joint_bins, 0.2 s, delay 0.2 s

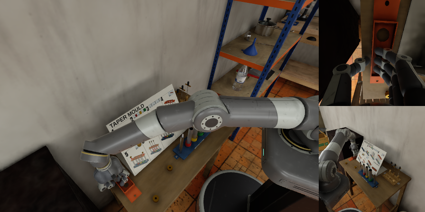R joints -27 75 5 44 -29 75 122, 707 349 31, -2 -5 -100, -36 -93 6, 10, tips 0 -17 175, 30 16 178, 0 16 178, -30 16 177. Torso joints 818. Base. Camera 380 552 822, 30 -65 -69, -91 -41 -1

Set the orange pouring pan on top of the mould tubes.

128 128 128 129 128 127 128 21 128 128 128 128 128 128 128 128 128 128 129 128 128 128 128 128
